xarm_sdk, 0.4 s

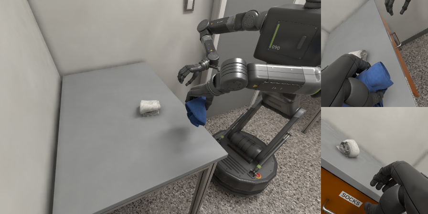R 400 -313 224, 58 -8 -81, 80 -11 58, 34, tips 15 22 124, 21 71 126, 4 72 125, -12 72 122, -28 74 109. L 574 -16 304, 0 0 -100, -3 100 0, 16, tips 15 -32 124, 21 -63 125, 4 -63 125, -12 -58 122, -27 -60 110. Base. Camera 974 323 707, -42 -66 -62, -84 54 0
right.set_servo_cartesian([399.6, -313.1, 224.0, 144.4, 0.0, 82.0])
right.set_gripper_position(302)
right.move_thumb(14.7, 22.4, 124.4)
right.move_index(20.8, 71.3, 125.5)
right.move_middle(3.8, 71.7, 125.2)
right.move_ring(-12.5, 72.5, 121.7)
right.move_little(-28.0, 74.4, 109.2)
left.set_servo_cartesian([573.6, -15.8, 303.5, -180.0, 0.0, -178.2])
left.set_gripper_position(140)
left.move_thumb(15.1, -32.0, 124.1)
left.move_index(21.4, -62.8, 125.1)
left.move_middle(3.9, -62.9, 125.1)
left.move_ring(-12.5, -58.3, 122.1)
left.move_little(-27.3, -59.5, 109.7)
base.move(0.0, 0.0, 0.0)

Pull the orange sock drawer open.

right.set_servo_cartesian([414.5, -308.5, 133.1, 132.6, 0.1, 81.9])
right.set_gripper_position(305)
right.move_thumb(14.8, 22.1, 124.4)
right.move_index(20.7, 71.5, 125.5)
right.move_ring(-12.5, 72.6, 121.7)
right.move_little(-28.0, 74.5, 109.2)
left.set_servo_cartesian([573.7, -16.0, 303.7, -180.0, 0.0, -178.2])
left.set_gripper_position(130)
left.move_thumb(14.9, -32.8, 124.0)
left.move_index(21.4, -62.4, 125.0)
left.move_middle(3.9, -62.7, 125.1)
left.move_ring(-12.4, -58.7, 122.0)
left.move_little(-27.1, -60.2, 109.6)
base.move(-0.2, 0.2, 0.0)
